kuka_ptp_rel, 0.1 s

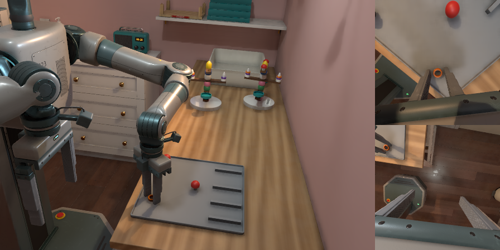R joints 108 86 -87 140 -74 102 -123, 343 -410 226, 0 0 -100, 0 -100 0, 128. L joints 79 0 -94 96 -102 87 -31, 485 -131 18, 0 1 -100, 79 -62 0, 38. Torso joints 634. Base. Camera 685 -894 698, -11 88 -47, 99 16 5

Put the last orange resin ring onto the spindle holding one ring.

L: PTP_REL {A1 -0.12, A2 0.31, A3 0.10, A4 0.28, A5 -0.06, A6 -0.27, A7 -0.05}
L: GRIP(9.8)
